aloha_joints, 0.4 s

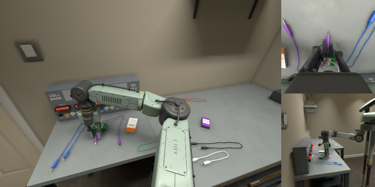R joints 6 97 -81 103 100 -98 -106, 564 351 34, -3 -2 -100, -41 91 0, 21. Torso joints 566. Base. Camera 242 24 518, 82 23 -53, 27 -96 0
[0.106, 1.686, -1.422, 1.792, 1.750, -1.703, -1.852, 0.18, 0.566, 0.000, 0.000, 0.000]

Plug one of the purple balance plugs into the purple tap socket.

[0.108, 1.670, -1.433, 1.801, 1.734, -1.693, -1.852, 0.18, 0.566, 0.000, 0.000, 0.000]
